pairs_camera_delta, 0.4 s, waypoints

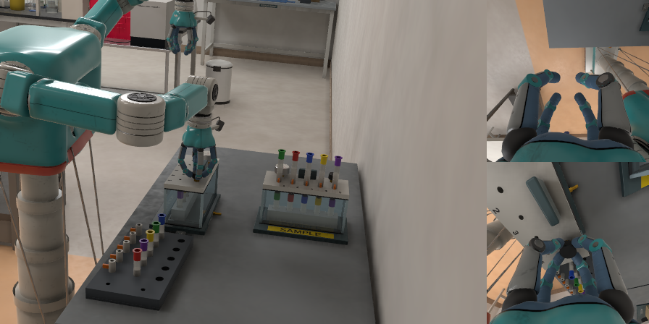R -117 27 1560, -7 93 35, 21 36 -91, 20, tips 0 -17 123, 17 0 123, 0 17 123, -16 0 123. L -197 -361 1990, -9 93 35, 59 33 -74, 36, tips 0 25 123, 25 0 123, 0 -25 123, -25 0 123. Base. Camera 1555, 8 -93 -36

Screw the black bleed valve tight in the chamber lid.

R: position x=+0 y=+0 z=+0 rotation rx=-4.1 ry=+46.3 rz=+17.7 grip=-15 thumb thumb_x=+0 thumb_y=+12 thumb_z=-6 index index_x=-18 index_y=+0 index_z=-9 middle middle_x=+0 middle_y=-17 middle_z=-9 ring ring_x=+15 ring_y=+0 ring_z=-8 | L: position x=+0 y=+0 z=+0 grip=-1 thumb thumb_x=+0 thumb_y=+0 thumb_z=+0 index index_x=+0 index_y=+0 index_z=+0 middle middle_x=+0 middle_y=+0 middle_z=+0 ring ring_x=+0 ring_y=+0 ring_z=+0 | base forward=+0 left=+0 turn_left=+0.0
